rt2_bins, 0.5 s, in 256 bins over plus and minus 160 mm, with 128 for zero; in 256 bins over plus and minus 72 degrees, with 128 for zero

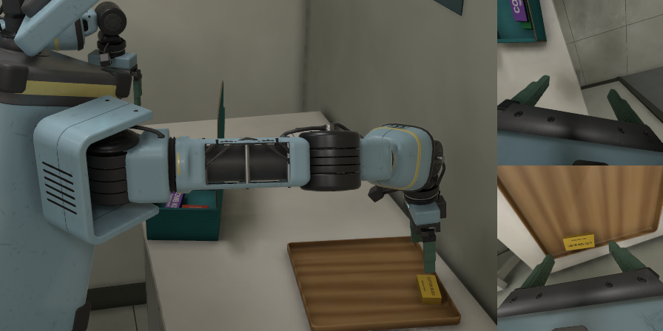R 597 -502 100, 8 -10 -99, 74 67 -1, 103. L 560 358 210, -1 1 -100, -42 91 1, 110. Base. Camera -653 -1102 937, 69 58 -44, 65 -76 1

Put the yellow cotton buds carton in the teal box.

0 136 112 106 128 127 121 17 128 128 128 128 128 128 0 128 128 128
